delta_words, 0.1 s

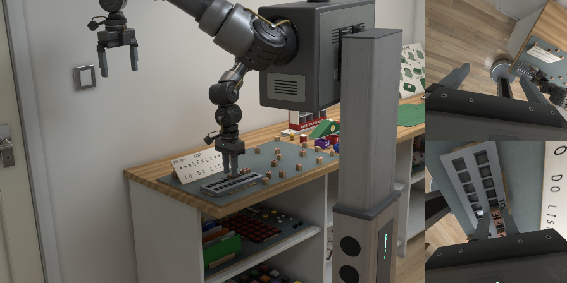R 34 691 1865, 0 100 0, -65 -1 76, 30. L -294 277 1673, 0 100 0, 63 0 78, 110. Base. Camera 750, -1 30 96, 100 4 0

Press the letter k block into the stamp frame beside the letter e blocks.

R up 17 away 17 cw 7 L down 1 B500500500
